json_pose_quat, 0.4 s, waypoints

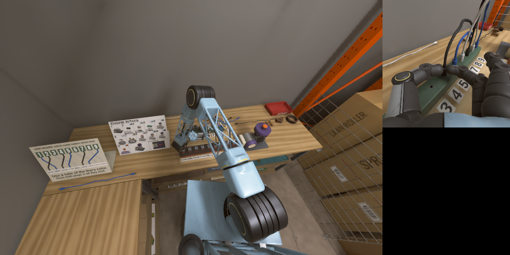R 700 166 83, 78 -59 -23, -60 -80 0, 5, tips 0 -19 158, 30 95 176, 0 10 161, -30 95 176. Base. Head 3 53. Camera 14 207 1004, 60 3 -80, 5 -100 0
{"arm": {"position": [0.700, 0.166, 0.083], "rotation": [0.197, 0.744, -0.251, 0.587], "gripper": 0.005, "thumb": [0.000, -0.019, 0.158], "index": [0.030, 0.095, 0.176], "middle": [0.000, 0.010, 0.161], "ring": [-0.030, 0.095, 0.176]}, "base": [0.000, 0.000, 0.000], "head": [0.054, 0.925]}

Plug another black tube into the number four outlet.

{"arm": {"position": [0.699, 0.165, 0.073], "rotation": [0.197, 0.745, -0.250, 0.586], "gripper": 0.000, "thumb": [0.000, -0.002, 0.148], "middle": [0.000, -0.017, 0.142]}}
